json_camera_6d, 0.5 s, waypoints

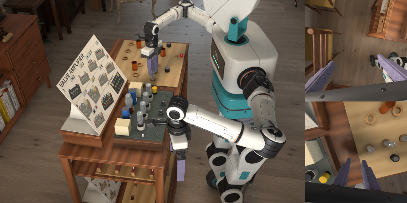R 2 -164 1919, 4 76 64, 57 -55 62, 32. L 86 215 1259, 4 76 65, -13 -64 76, 128. Base. Camera 1233, -4 -76 -65
{"right": {"position": [0.002, -0.164, 1.919], "rotation": [-0.823, -0.342, 0.454, 0.567, -0.547, 0.616], "gripper": 0.032}, "left": {"position": [0.086, 0.215, 1.259], "rotation": [-0.991, 0.113, -0.069, -0.126, -0.643, 0.756], "gripper": 0.128}, "base": [0.000, 0.000, 0.000]}

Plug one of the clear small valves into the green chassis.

{"right": {"position": [-0.001, -0.195, 1.971], "rotation": [-0.982, -0.093, 0.162, 0.184, -0.644, 0.743], "gripper": 0.032}, "left": {"position": [0.085, 0.215, 1.259], "rotation": [-0.991, 0.114, -0.069, -0.126, -0.642, 0.756], "gripper": 0.128}, "base": [0.000, 0.000, 0.000]}
